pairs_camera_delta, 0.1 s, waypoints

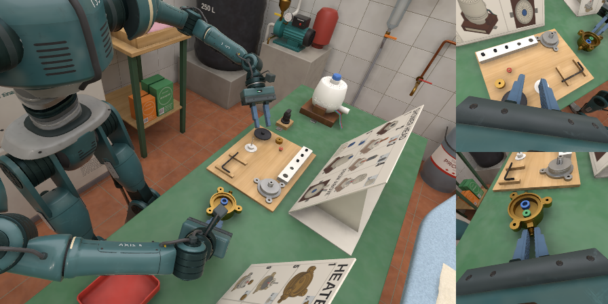R -32 189 724, 20 -6 98, 93 32 -17, 11. L 118 -96 937, 17 99 -2, -96 16 -25, 30. Base. Camera 652, 12 -72 -68

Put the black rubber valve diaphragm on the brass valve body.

R: position x=+0 y=+0 z=+0 rotation rx=-0.4 ry=+0.4 rz=+0.1 grip=-11 | L: position x=+10 y=-11 z=+25 rotation rx=-3.9 ry=-2.5 rz=-1.1 | base forward=+0 left=-1 turn_left=+0.0
